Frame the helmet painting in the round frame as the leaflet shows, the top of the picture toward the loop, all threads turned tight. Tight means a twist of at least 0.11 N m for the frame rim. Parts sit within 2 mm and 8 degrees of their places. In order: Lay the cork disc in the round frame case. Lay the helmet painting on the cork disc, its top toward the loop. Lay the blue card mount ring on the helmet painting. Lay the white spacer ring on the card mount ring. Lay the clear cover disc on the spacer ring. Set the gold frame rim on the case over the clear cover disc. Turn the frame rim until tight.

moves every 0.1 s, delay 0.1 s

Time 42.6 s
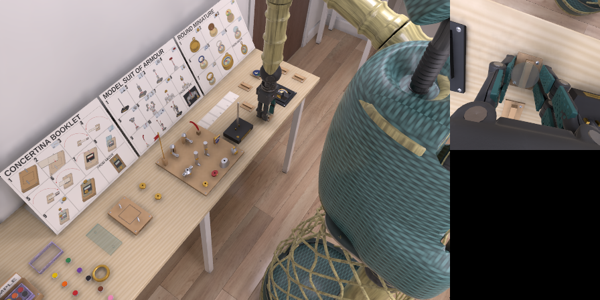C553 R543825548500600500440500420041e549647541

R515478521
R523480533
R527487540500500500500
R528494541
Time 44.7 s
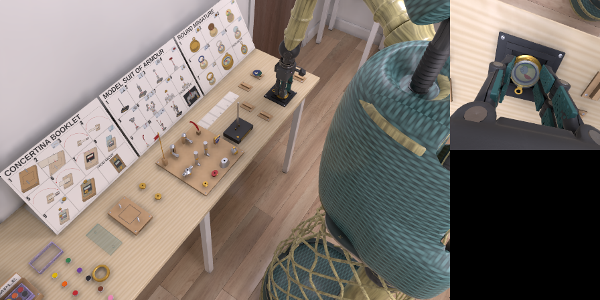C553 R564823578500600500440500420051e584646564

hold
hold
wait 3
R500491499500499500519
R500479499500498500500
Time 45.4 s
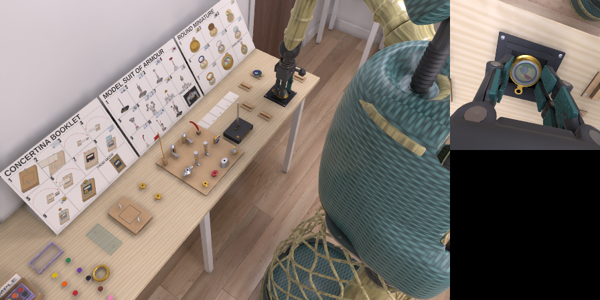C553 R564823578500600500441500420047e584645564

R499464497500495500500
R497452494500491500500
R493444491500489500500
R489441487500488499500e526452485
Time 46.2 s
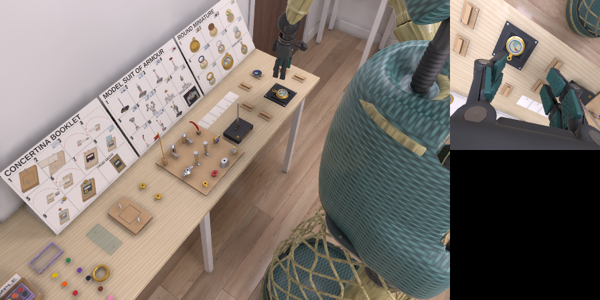C553 R555781568500600501466501406066e599609551

R470465464499490500500e496476479
R471474465500492499500e491482481
R477484472500495499500e490490487
R483490481499498500500e492494492
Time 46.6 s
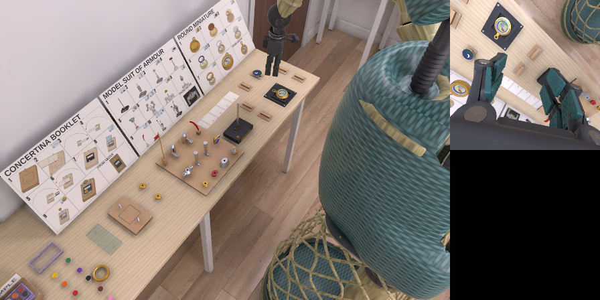C553 R543767553500600501479501402066e595601542

R492496491e497498497
R498500497e501501501
hold
hold
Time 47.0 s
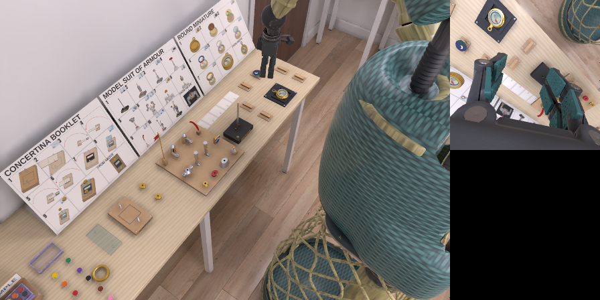C553 R540765550500600500480500402066e594600541

hold
B500500506
B500500515
B500500526
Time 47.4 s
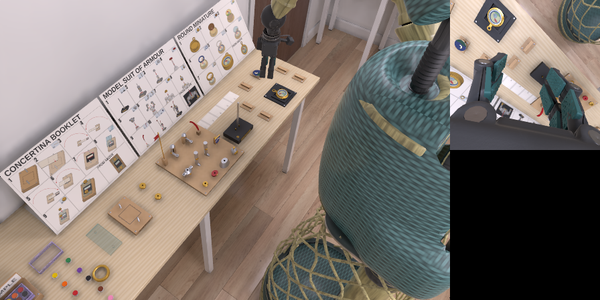C553 R538765549500600500481500402066e591600541

R498500499 B500500536
B500500546
B500500555
R499499499 B500500562
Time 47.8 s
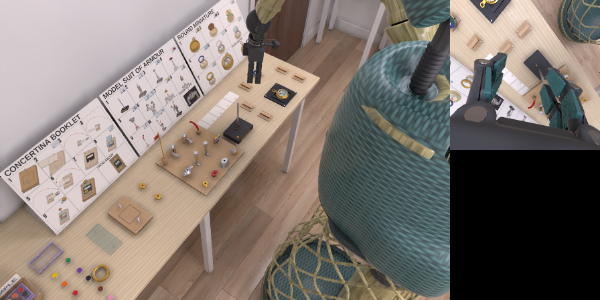C553 R520765539500600500493500400066e572600537

B500500568
B500500573
R499500498 B500500576
B500500579
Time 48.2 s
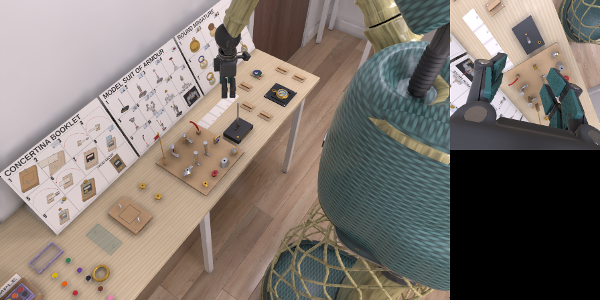C553 R492765517500600500514500401066e543600526

B500500579
B500500577
B500500574
B500500570
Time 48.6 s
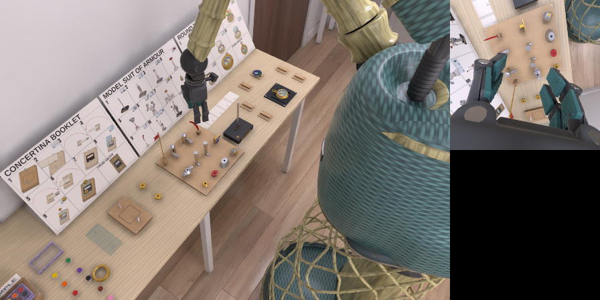C553 R468765485500600500537500407066e515600506

B500500564
B500500557
R501499501 B500500549
B500500540
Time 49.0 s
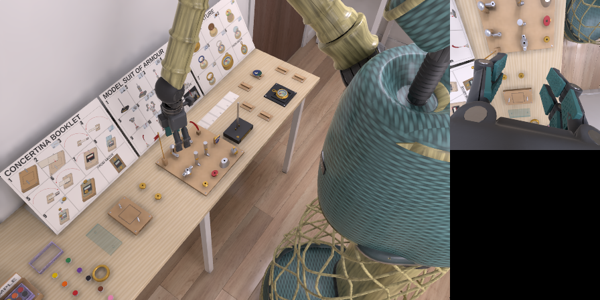C553 R454765457500600500554500416066e498600488

B500500530
R501500501 B500500519
B500500508
R501500502
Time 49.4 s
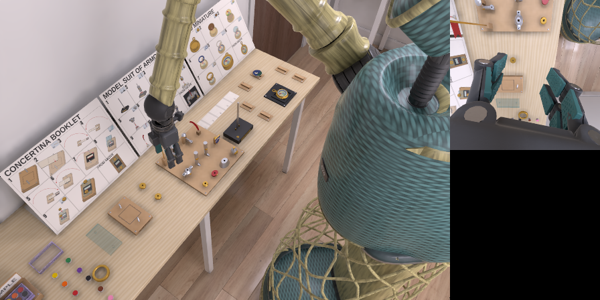C553 R450765445500600500561500420066e492600480

hold
hold
hold
R495501493
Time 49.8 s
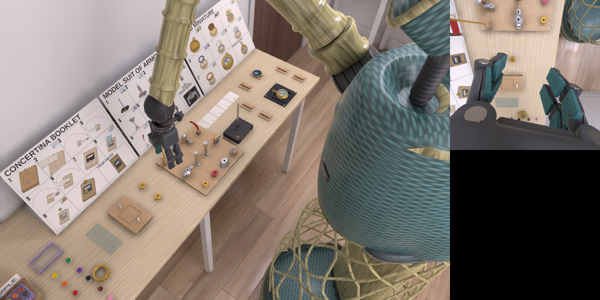C553 R450765445500600500561500420066e492600481

R489504485
R481508475500499500500
R473511465500498500500
R468514458500497500500
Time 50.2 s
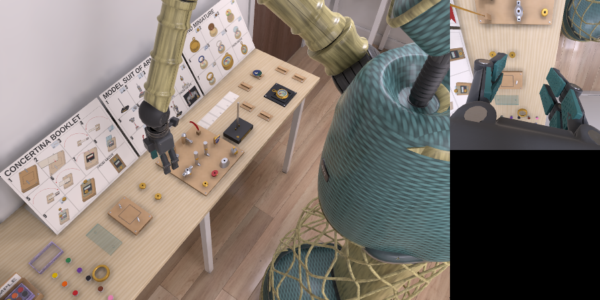C553 R444768438500600500561500421066e486606474

R466516455500496500500
R466517454500496501500e476531476
R465519455499495501500e477533476
R466521455499495501500e477535473
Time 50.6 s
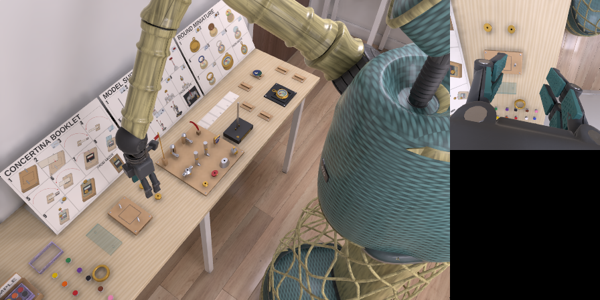C553 R429775418501600501566500425066e476619463

R466523455500495501500
R467526456500495501500
R468529457499494501500
R468531459499494501500
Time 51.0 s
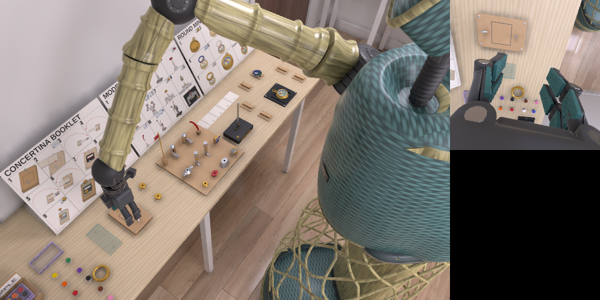C553 R414786399501600501572500430066e466637451

R469533462499495501500
R472536463499496501500
R475538466500496501500e490552475
R479537472500496502500
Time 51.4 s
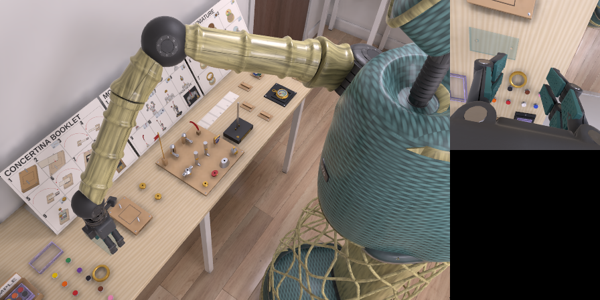C553 R401801383502600500576499436066e460660439

R482533478499497502500
R487528484499498501500
R491524488500498501500
R493518492
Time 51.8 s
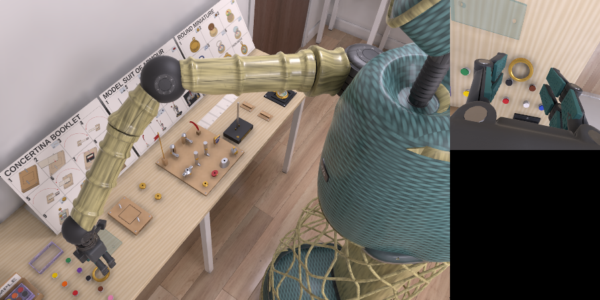C553 R394815374501600500579499439066e459676432

R496512495
R498505498
hold
hold
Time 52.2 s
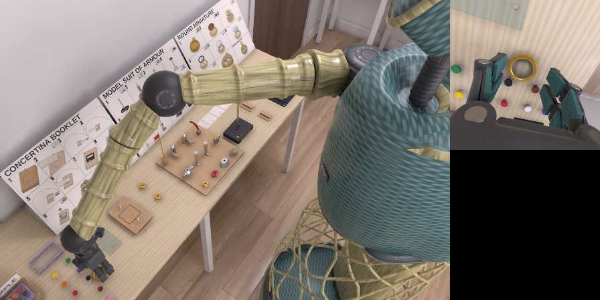C553 R393819372500600500580500440066e459680430

hold
R498505500500499500500
R497511499500498500500
R497516499500497500500
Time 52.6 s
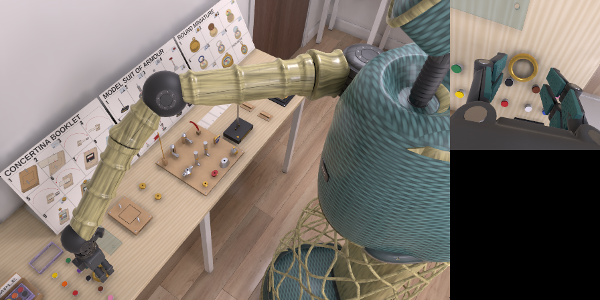C553 R392821372500600500580500440066e459683429

R498517499
R500514501500499501500
R500509500
R500506499
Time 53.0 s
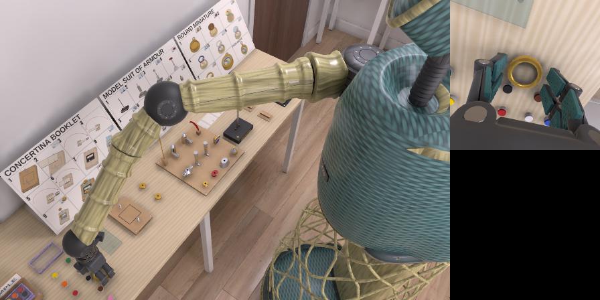C553 R391827372500600500582500443066e460688428

hold
R500501500
R501500500500500500484
hold
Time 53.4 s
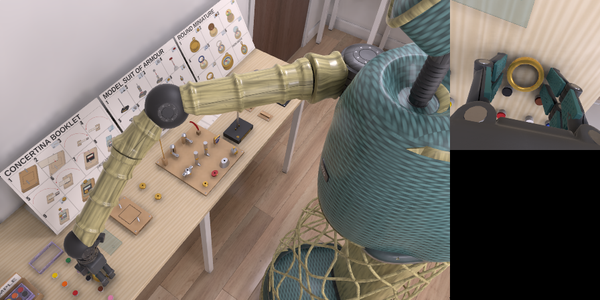C553 R391829372500600500582500443066e460689428

hold
hold
hold
R500499500500500500493
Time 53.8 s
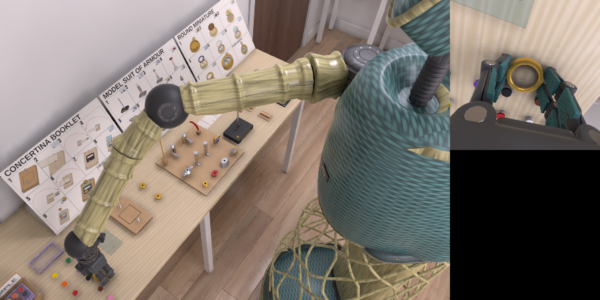C553 R392829372500600500582500443055e460689428

R500499500500500500504
hold
hold
hold
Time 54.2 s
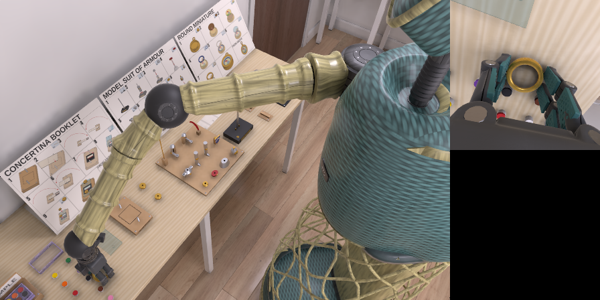C553 R392829372500600500582500443055e460689428

hold
R501491500
R502480501e498482507
R504465506e498467515
R508455511
